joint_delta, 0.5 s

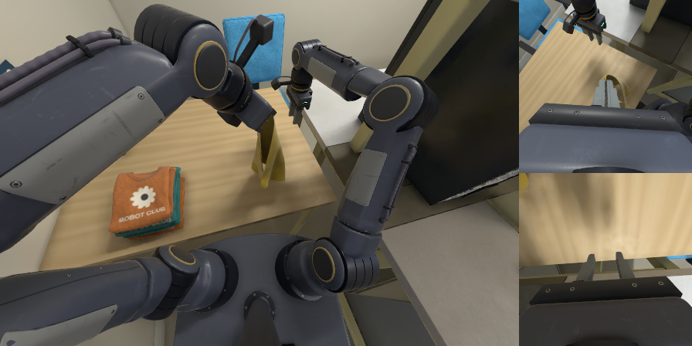R joints -2 41 14 62 -29 83 -83, 580 -189 118, 0 1 -100, 98 17 0, 38. L joints 49 -13 93 97 -3 56 -14, 352 -39 326, 49 -41 -77, -78 -60 -17, 2. Torso joints 386. Base. Head -5 58. Camera 41 -6 585, 53 -5 -85, -9 -100 0

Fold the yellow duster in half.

L401668402561322393544498 B500500500
